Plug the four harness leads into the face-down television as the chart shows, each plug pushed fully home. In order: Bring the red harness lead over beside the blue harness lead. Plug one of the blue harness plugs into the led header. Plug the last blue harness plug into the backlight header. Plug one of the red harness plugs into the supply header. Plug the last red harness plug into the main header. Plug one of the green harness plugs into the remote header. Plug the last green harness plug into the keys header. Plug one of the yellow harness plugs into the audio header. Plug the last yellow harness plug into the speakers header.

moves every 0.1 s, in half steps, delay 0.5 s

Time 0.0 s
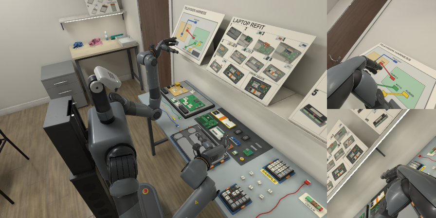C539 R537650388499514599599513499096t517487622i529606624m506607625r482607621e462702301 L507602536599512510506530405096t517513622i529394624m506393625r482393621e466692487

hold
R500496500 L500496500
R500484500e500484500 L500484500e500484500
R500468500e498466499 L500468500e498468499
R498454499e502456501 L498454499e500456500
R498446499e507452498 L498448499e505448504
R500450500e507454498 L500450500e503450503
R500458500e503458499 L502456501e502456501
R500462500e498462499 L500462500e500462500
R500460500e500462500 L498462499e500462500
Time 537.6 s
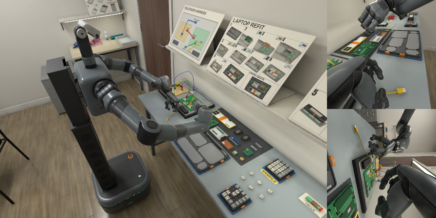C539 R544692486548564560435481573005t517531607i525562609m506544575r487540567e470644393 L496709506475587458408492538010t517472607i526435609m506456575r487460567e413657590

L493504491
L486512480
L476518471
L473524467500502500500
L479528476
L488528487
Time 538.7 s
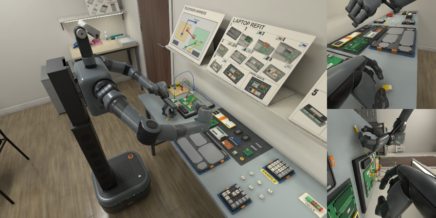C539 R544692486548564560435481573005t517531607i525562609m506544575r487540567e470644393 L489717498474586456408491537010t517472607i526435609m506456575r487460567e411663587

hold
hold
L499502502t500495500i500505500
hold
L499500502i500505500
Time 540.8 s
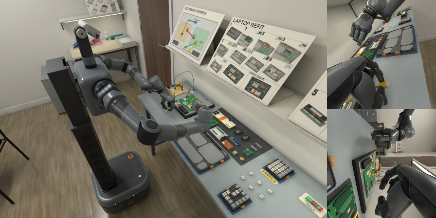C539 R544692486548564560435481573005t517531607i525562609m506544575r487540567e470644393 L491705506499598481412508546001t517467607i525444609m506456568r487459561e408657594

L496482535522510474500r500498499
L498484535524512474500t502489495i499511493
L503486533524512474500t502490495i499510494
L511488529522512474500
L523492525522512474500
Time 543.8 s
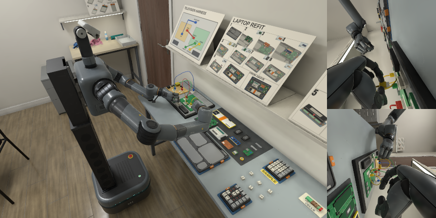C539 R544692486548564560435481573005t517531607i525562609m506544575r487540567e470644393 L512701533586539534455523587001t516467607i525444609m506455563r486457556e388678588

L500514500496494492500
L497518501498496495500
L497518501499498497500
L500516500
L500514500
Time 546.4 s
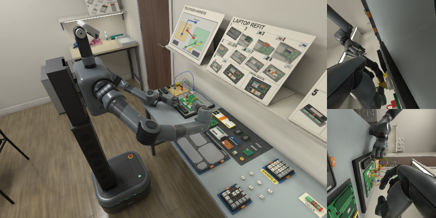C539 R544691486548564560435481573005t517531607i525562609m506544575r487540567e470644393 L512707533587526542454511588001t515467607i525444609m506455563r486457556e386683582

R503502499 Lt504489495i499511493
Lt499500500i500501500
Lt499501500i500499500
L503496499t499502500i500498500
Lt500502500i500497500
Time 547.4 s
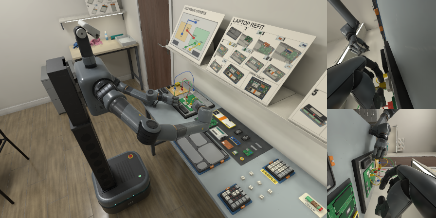C539 R544691486548564560435481573005t517531607i525562609m506544575r487540567e470644393 L512708533586533538454522586003t513469608i525443609m506455563r486457556e383687578

L500488500t503497501m500500506r500501505
L498482499t503497500m500500506r500501505
L500480500499500504500t502498500m500500505r500501505
L503482503495498509500t502499500m500501504r500501504
L504488506490496516500m500501503r500501504
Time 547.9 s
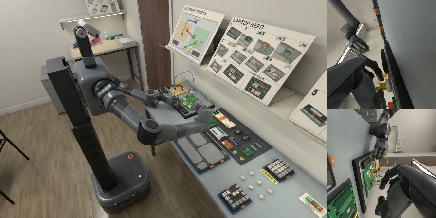C539 R544692486548564560435481573005t517531607i525562609m506544575r487540567e470644393 L512708533587533538454522586008t513472607i525440609m506455563r486457556e383687578

L506494506486496523500m500500502
L506496506488496523500m500500502
L505498504492496518500
L501498503493496513500
hold
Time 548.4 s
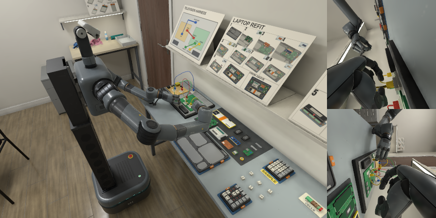C539 R544692486548564560435481573005t517531607i525562609m506544575r487540567e470644393 L512703533585536538453522585005t516469608i525439609m506456572r487459564e386683583

L500500500
hold
hold
L500504500t500495500i499506500
L498508499
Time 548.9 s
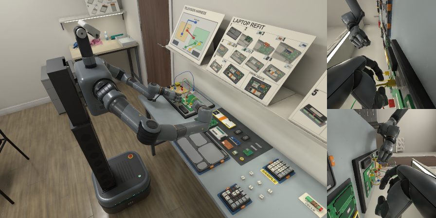C539 R544692486548564560435481573005t517531607i525562609m506544575r487540567e470644393 L513703535576554537446522581004t517469608i525439609m506456575r487460566e394673590

Li500506499
L500504500t500497500i499506499
L500508500t500497500i499505500
L500512500t500496500i499505500
L499518502t501496499i500503499
L499524502t502495498i500505497
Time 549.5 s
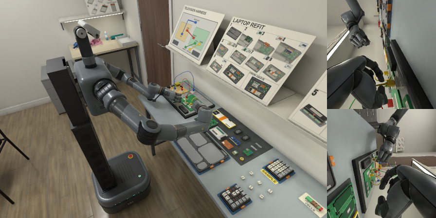C539 R544692486548564560435481573005t517531607i525562609m506544575r487540567e470644393 L513704535576554537445522581000t517465608i525443610m506456575r487460566e394673590

L499524502t503487492i499513491m500500497r500500498
Lt505480488i499519486r500500497
L499514502t505479487i499521485m500500497
L499504504i499518487m500500497r500500497
Li499517487m500500497r500500497
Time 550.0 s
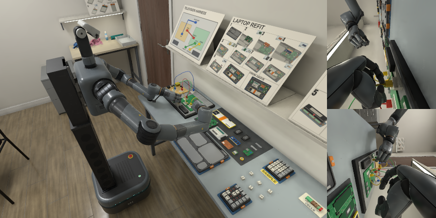C539 R544691486548564560435481573005t517531607i525562609m506544575r487540567e470644393 L513705534576553536446522581000t516463608i524448610m506456575r487460566e393675589

L499502504t505482490i499517487m500500497r500500497
Lm500500497r500500497
R499498502 L499504504t505482489m500500497
L499504504i499518486m500500497r500499497e501494504
R500500500 L499502502m500500497e513474517
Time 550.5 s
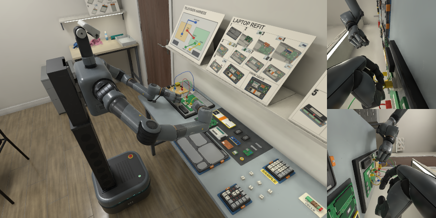C539 R544692486548564560435481573005t517531607i525562609m506544575r487540567e470644393 L514705534576554536446522581000t516458605i524452606m506456571r487460563e393674589

Le527454526
Lm500499498r500499499e534444529
Le535438527
Lr500499499e537436521
Le539434516
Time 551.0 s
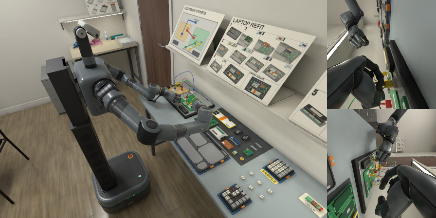C539 R544691486548564560435481573005t517531607i525562609m506544575r487540567e470644393 L513705534576554536446522581000t515458606i524452607m506456566r487459559e393674590

Le540432512
Le543432504
Le543432498
Le540430495
L500504500e543432485
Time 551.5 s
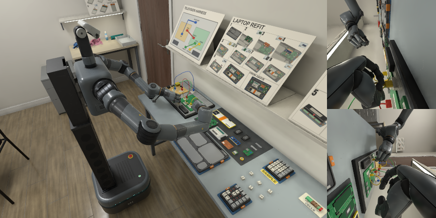C539 R544691486548564560435481573005t517531607i525562609m506544575r487540567e470644393 L513705534576554537445522581000t515458606i524452607m506455563r486457556e405655597

L500502500t505485491i499515488m500500501r500500501e532448486
Lt503495497i500503496m500501505r500501505e513476494
L499498502t502507501i501490501m500502508r500500507
L500494500t502511502i501487502m500500506r500502508
L491478495t502514503i501486502m500499507r500502506
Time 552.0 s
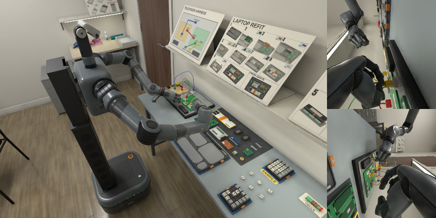C539 R544691486548564560435481573005t517531607i525562609m506544575r487540567e470644393 L513705535576554537446522581000t515458606i524452607m506455563r486457556e414640597

L477454486t501508502i501489502m500499506
L459432477t501502501i501492501m500500505e488454515
Re500502500 L439428474t500499500i500499500m500500502e483446517
L426434481i500503500m500500499e473450522
L417444488e464462525
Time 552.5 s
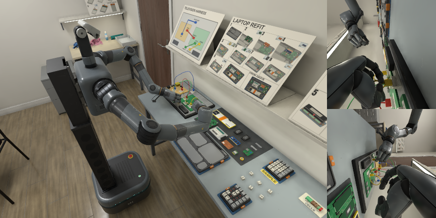C539 R544692486548564560435481573005t517531607i525562609m506544575r487540567e470644393 L513705535576554537445522581000t517463606i525445607m506456570r487458563e418633596

L412454497i500503500e457468527
L408464504e450474529
L409472506e446484528
L411474507500500500500e445484523
L430480505e455486518
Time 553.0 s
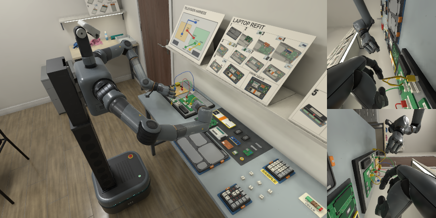C539 R544692486548564560435481573005t517531607i525562609m506544575r487540567e470644393 L498687530576554536446522581007t517469608i525436609m506456576r487460567e411620602

L455488501e495458496
L474496502e528422474
L490498503e526438475
Le510476489
hold
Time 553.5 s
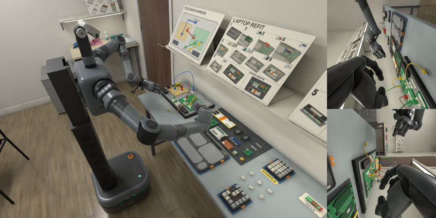C539 R544691486548564560435481573005t517531607i525562609m506544575r487540567e470644393 L475679531576554536446522581005t517469608i525438609m506456575r487460567e399615608

hold
hold
hold
R494500500501504503500t500499500i500501500 L488506504499504504500e519440469
R484500503502508507500t500497500i500503500 L478512515499510508500e515410458
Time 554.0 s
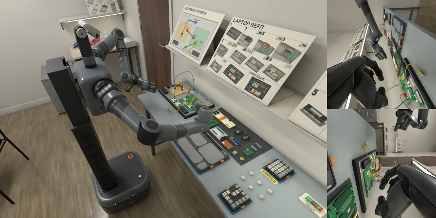C539 R544692486548564560435481573005t517531607i525562609m506544575r487540567e470644393 L469677531576554536446522581005t517469608i525439609m506456575r487460567e400603605

R473498505504516512500 L472518532499514515500e449458506
R461498510509524516500 L466528543498518523500e391508546
R456498516514528515500 L468534555499520527500e373524549
R460500518514526513500 L478532558498520529500e382528533
R471502511511520510500 L490526545498516525500e414526521
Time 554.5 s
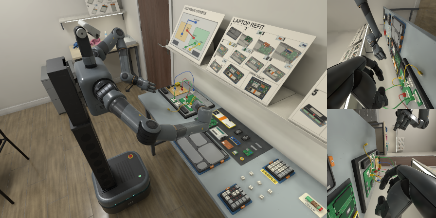C539 R543691487548564559436480574006t517531607i525562609m506544575r487540567e469644393 L468678532576555535447522582005t517469608i525439609m506456575r487460567e402598602

R481502506510514508500 L501518532500510519500e445528512
R485502505508512507500 L505514527499508515500e458532511
R485502505506510506500 L502514526497508514500e457546513
R485500507507510505500 L500514532499506515500
R482500509509512505500 L503514539501506515500
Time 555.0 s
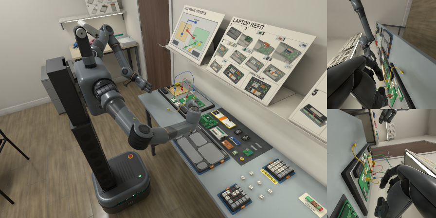C539 R533691490552566554458464583010t517528607i526565609m506544575r487540567e460645385 L459686544567571521459512590005t517469608i525439609m506456575r487460567e374598610

R480500508510512508500 L510514544499508515500
R481500506510512508500 L513514543497508514500
R478502507510514508500 L514516545499508515500
R471502511512518513500 L522516565499510515500
R464500513517520519500 L532516585497510514500
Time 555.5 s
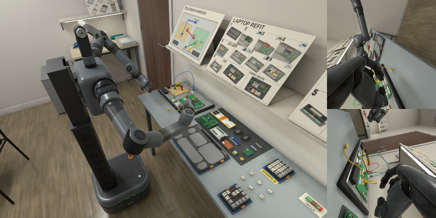C539 R529691491554566553469457585010t517528607i526565609m506544575r487540567e455649383 L460690551559579516464508593005t517469608i525439609m506456575r487460567e365608612

R463500515518522521500 L531512598496508505500
R463502515515522522500 L528504601496504494500
R463502515514518526500 L524496600496500482500
R465502515513516528500 L521490598497498471500
R469502515511516529500 L515486596497496467500
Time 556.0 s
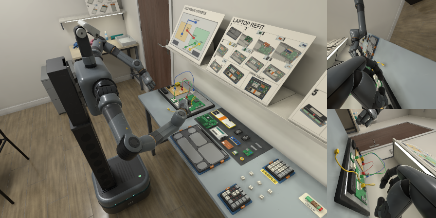C539 R523691493555565552485446583010t517528607i526565609m506544575r487540567e447656382 L463695565547587511471504596005t517469608i525439609m506456575r487460567e362617613

R474504514506514532500 L513486591497496465500
R476504515503512533500 L515488590499496466500
R478504515503510535500 L518490587499498468500
R482504515501508534500 L515494567499500478500
R487506514496508535500 L510498544501500490500
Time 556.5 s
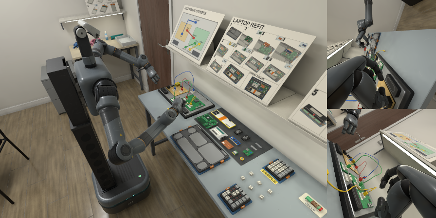C539 R513692497548570552515435574010t517528607i526565609m506544575r487540567e436666383 L471695592556583505475511596005t517469608i525439609m506456575r487460567e360624613

R489504513494508534500 L505498521
R489506513494508534500 L502500505501498498500
R490506516494508534500
R494508517493508533500 L499500497500500500500
R496508518491510533500
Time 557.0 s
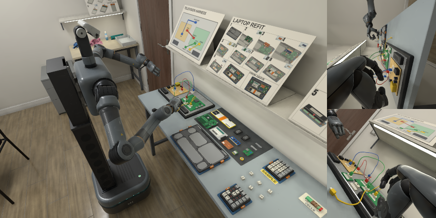C539 R506693501530581550543442569010t517528607i526565609m506544575r487540567e438665383 L475691615577564504478521595005t517469608i525439609m506456575r487460567e358632613

R496510518491510533500
R496512518491512533500
R496512518491514533500 L500500500
R494518523495516532500
R491526526496518528500
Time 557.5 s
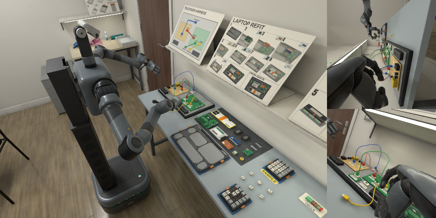C539 R502696505505590544565464567010t517528607i526565609m506544575r487540567e451658385 L476691618578562505478521595005t517469608i525439609m506456575r487460567e359633613

R486532527497520527500
R483538524500522523500
R485532518500518517500
R490522511500510511500
R495512507500504506500
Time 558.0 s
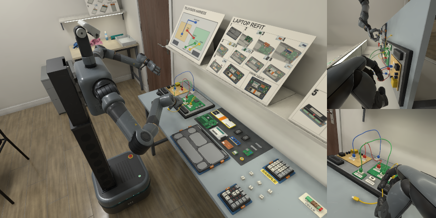C539 R500700510481591538580492560010t517528607i526565609m506544575r487540567e460658392 L476691618578562505478521595005t517469608i525439609m506456575r487460567e359633613

R499504502
hold
hold
R491506507
R483514517
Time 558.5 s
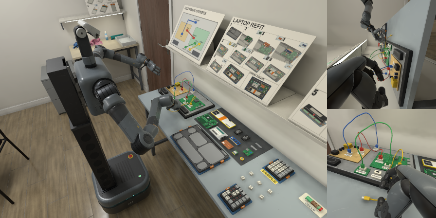C539 R496708516470586541588509546010t517528607i526565609m506544575r487540567e459668399 L476691618578562505478521595005t517469608i525439609m506456575r487460567e359633613

R477522528500502500500
R474528531
R480530521
R488528509
R492520497
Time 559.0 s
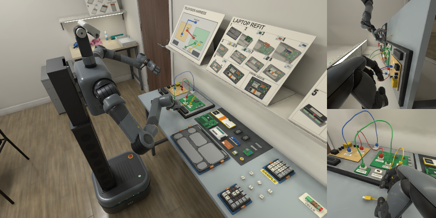C539 R495709517469586541588510546010t517528607i526565609m506544575r487540567e459669400 L476691618578562505478521595005t517469608i525439609m506456575r487460567e359633613

R490512492
R487504489
R485500488e493494485
R485498488e496492486
R489494490
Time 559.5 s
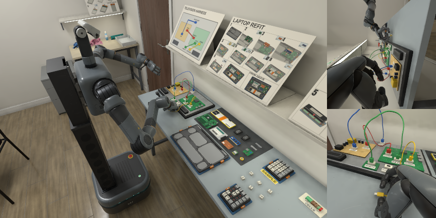C539 R490716523469586541589510545010t517528607i526565609m506544575r487540567e457676405 L476691618578562505478521595005t517469608i525439609m506456575r487460567e359633613

R501486496
R515480501
R518482502
R518490502
R512496502
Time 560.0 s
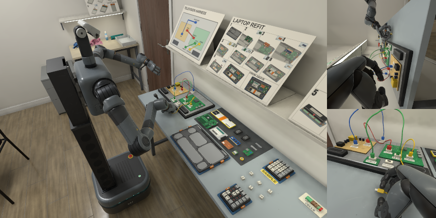C539 R486718520470586541589510545010t517528607i526565609m506544575r487540567e454675401 L476691618578562505478521595005t517469608i525439609m506456575r487460567e359633613

hold
hold
Li500499500
Lt512495503i501491504m500500505r500500501
Lt534479500i503469511m500491529r500501515
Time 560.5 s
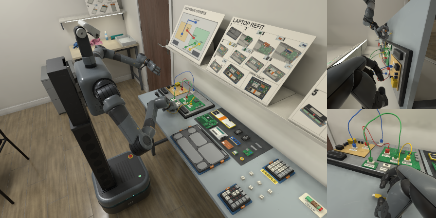C539 R489714520469586541589510545010t517528607i526565609m506544575r487540567e457674402 L476691618578562505478521595005t517469608i525439609m506456575r487460567e359633613

Lt545461489i506439500m500449549r499474546
Lt535449474i506437486m500406528r494424545
Lt506447466m500408497r492404515
Lt492464475i502483488r493423482
Lt489484489i501494494r497473486
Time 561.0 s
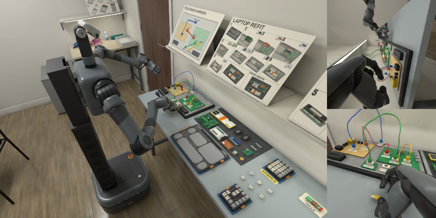C539 R490714520469586541589510545010t517528607i526565609m506544575r487540567e457673402 L476691618578562505478521595006t525466610i526432612m506456579r487460568e359633613

Lt494498501i500499500m500501500r499495495
Lt495508510i499510510m500548519r503526515
Lt491515515i498518515m500595499r507576509
Lt482519515i498521515m500594458r508596470
Lt482516510m500554444r505568445
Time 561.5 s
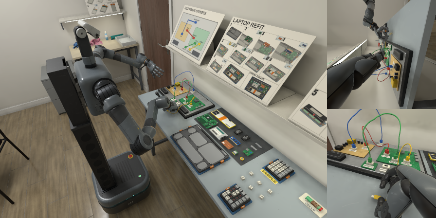C539 R490714520469586541589510545010t517528607i526565609m506544575r487540567e457673402 L476691618578562505478521595025t561399575i533362601m506352607r479361602e359633613

Lt487508504i499510505r501523451
Lt494505502i499507503
Lt497502500m500500493r500499493
R500498500 L499500497r500499497
R501494498500502500500 L498498489497498503500t499501500
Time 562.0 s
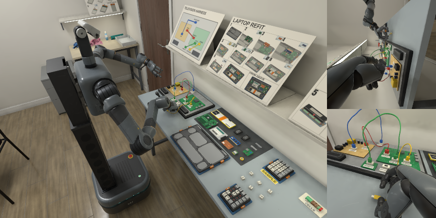C539 R490714520469586541589510545010t517528607i526565609m506544575r487540567e457674402 L476691618578562505478521595000t546415592i530381617m506456591r487455595e359633613

R502490494500506500500 L493496476494494506500
R505486487500510500500 L486492455488488511500
R505480480500512500500 L479490438483482517500
R504484472500508500500 L476488428481480519500
R503492467 L476488424479482518500
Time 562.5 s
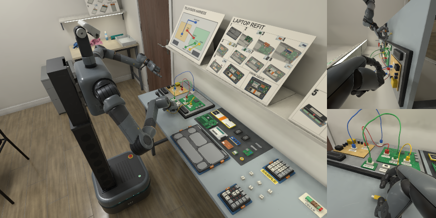C539 R490713520470586541589510544010t517528607i526565609m506544575r487540567e457673402 L476691617577563504477521595000t535422594i530390621m506460565r487462560e358633613

R504498472 L476488424478482520500
R502498482500500500500 L478490424480480521500
R501498492 L478490424480480521500
L477490426478480520500
L481492428478480520500
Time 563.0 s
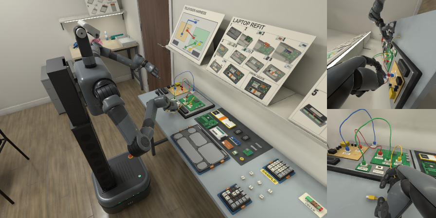C539 R491710515473586543592510538010t517528607i526565609m506544575r487540567e455672399 L471689603568573505461530587000t535423594i530390621m506460565r487462559e352627612

L482496430478482520500
L488498432478482520500
L491502435480480521500
L497508437480480521500
L500510439478480520500
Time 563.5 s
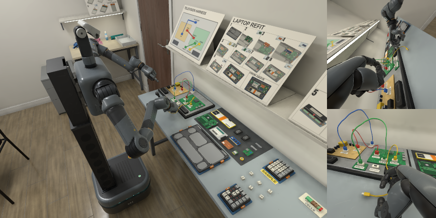C539 R491709512473586544592510538010t517528607i526565609m506544575r487540567e453670395 L464687582551586501439536570000t535423594i530390621m506460565r487462559e346619610

L505514443478480520500
L508518446481480519500
L512522447481480519500
L516526448478480520500
L520528450478480520500
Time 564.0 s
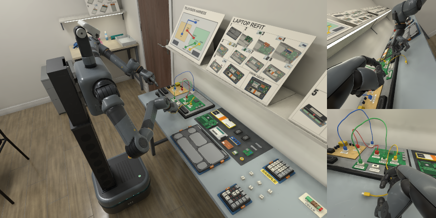C539 R491709512473586544592510538010t517528607i526565609m506544575r487540567e453670395 L461688563534594491420534549000t535423594i530390621m506460565r487462559e350616611

L521528452480480521500
L519528452481480519500
L519530452481480519500
L521534452479480518500
L524538455481482519500
